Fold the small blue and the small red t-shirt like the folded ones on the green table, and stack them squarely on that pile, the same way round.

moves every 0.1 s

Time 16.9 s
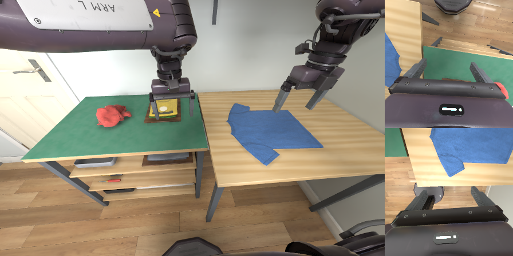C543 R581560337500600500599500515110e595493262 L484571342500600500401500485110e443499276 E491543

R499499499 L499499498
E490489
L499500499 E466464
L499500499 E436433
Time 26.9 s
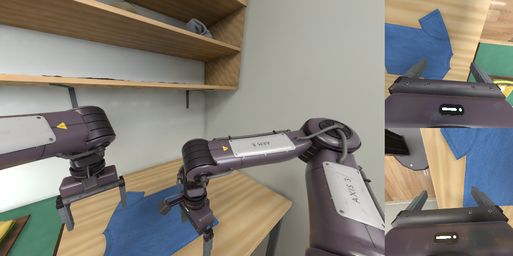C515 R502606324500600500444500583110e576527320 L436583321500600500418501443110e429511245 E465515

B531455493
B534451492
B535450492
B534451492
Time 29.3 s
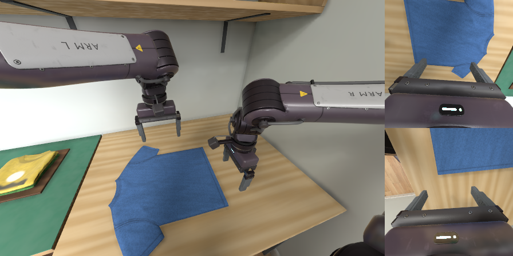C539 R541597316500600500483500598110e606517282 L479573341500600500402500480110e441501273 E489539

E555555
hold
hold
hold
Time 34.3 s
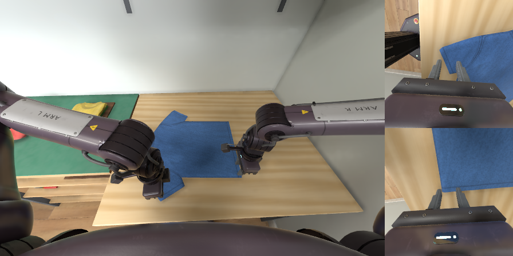C550 R549631303500600500501500600035e611529281 L472624283500600500487500599036e402537295 E500550

R500508498e497506505 L496516492500509500500e497528502
R500508499e499507504 L498518494500509500500e502506502
R500508499e499510504 L499518497500507500500e505497502
R500507499e500510503 L500518499500504500500e506495503
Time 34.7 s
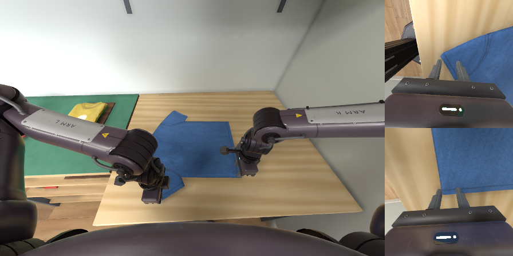C550 R549636303500600500501500600035e611533283 L471633281500600500500500600036e402544296 E500550

R500506499e501509502 L500517499500501500497e507495504
R500503499e501506502 L500512499501500500497e505497502
L500504499501500500497
hold
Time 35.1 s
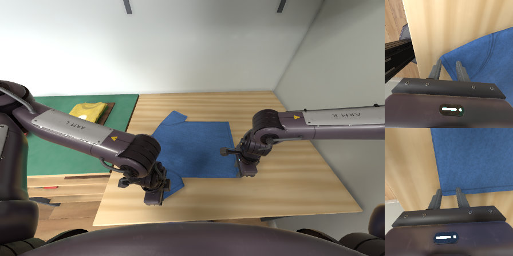C550 R549637303500600500501500600035e612535283 L471637281500600501501499600035e405543297 E500550

L499499499500500500497
hold
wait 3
R500500499
L500499498
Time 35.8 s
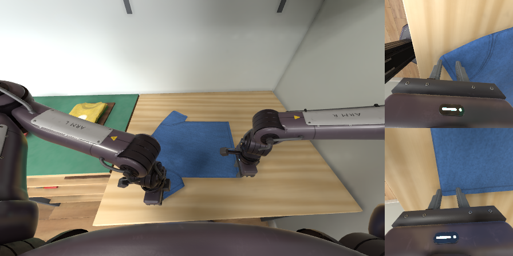C550 R549637303500600500501500600035e612535283 L470637281500600500501500600033e404543297 E500550

hold
hold
R500501500 L500501499
R501503500 L500504499
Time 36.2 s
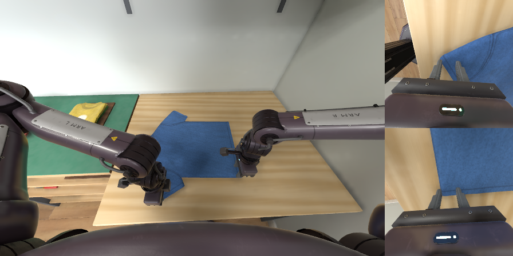C550 R549638304500600500501500600035e612535283 L471638281500600500501500600033e405543297 E500550

R501505499 L500506499
R500507499 L500507500
R500507499 L500507500
R500507499 L500507499
